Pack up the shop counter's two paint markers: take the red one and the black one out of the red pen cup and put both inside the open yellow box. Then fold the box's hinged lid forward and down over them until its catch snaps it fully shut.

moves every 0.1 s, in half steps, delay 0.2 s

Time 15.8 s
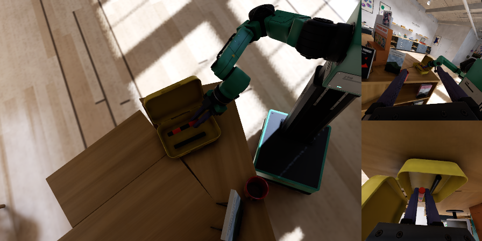C566 R489732341438575475539500408015e556695422 L610669279404507529523456587080e712701306

R501518502
R501510502
R501504502500500500513
hold
hold
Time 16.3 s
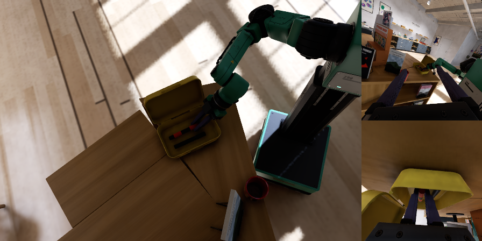C566 R489738341439575474539500408015e556696422 L610669279404507529523456587080e712701306

hold
hold
hold
R502470504
R500438504498502501472e496498500
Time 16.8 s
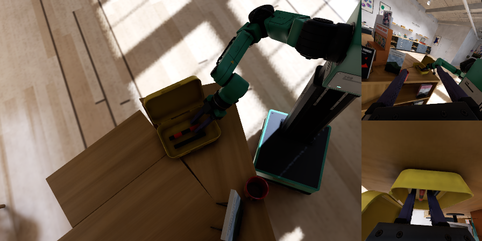C566 R489738341439575475539500408028e556696422 L610669279404507529523456587080e712701306

R499406507495506498500e488500495
R496386509488514495500
R496378509472532490500
R492376511456550485500
R486378524449560482500
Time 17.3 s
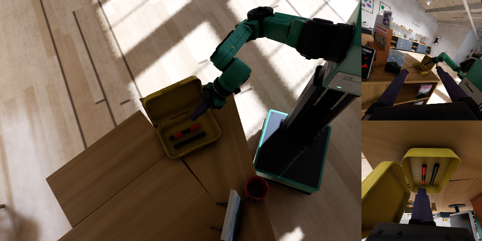C566 R488717342439575474531493405000e554695421 L611669279404507529523456587080e712701306

R477386537447562481500
R461410562446562479500
R448438585444562480500e495504491
R439472598444562480500e515514503
R439508601447560481500
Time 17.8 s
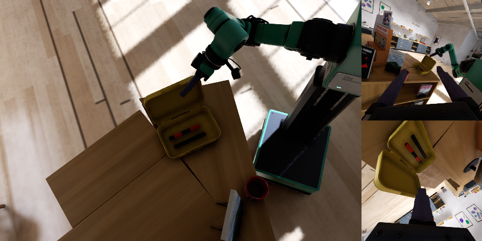C566 R481689352437573473475448418000e544697412 L610669279404507529523456587080e712701306

R453554577449556482500
R472590545457548484500
R488590520475530491500
R498568505
R503534501
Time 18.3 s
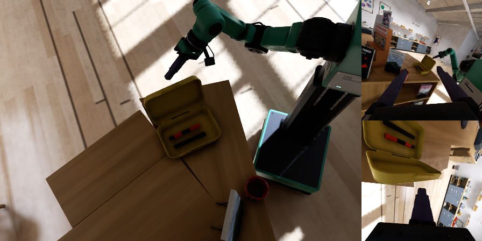C566 R469700371436571471436430469000e553706411 L610669280405507529523457587080e712701306

R504510503
hold
hold
R509490484e493502492
R517480464
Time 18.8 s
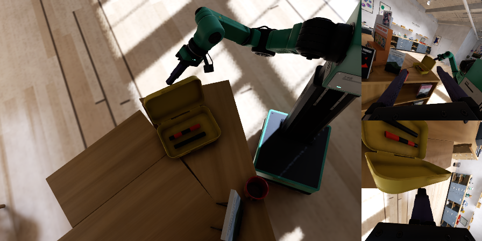C566 R469707371435571472435429471000e559710410 L610669279404507529523457587080e712701306

R524476451
R527474445500498500500
R532476433500494500500
R535482422498490501500
R538496414498486501500
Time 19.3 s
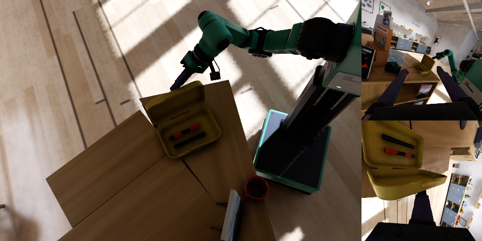C566 R474702359436571471436429471000e555710408 L610669279404507529523456587080e712701306

R541510407499484498500
R540530410499484498500e491506482
R537546417500486500500
R533558430498488501500
R526560447498490501500
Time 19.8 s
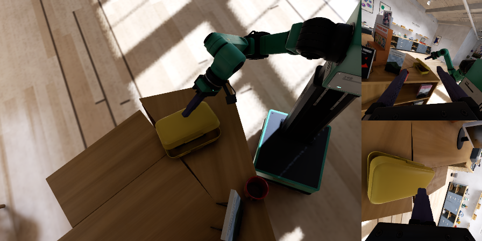C566 R484705336440571464439430463000e550709405 L610669279404507529523456587080e712701306

R520552465
R513540477499496498500
R508530489499498498500
R504524498
R501524502
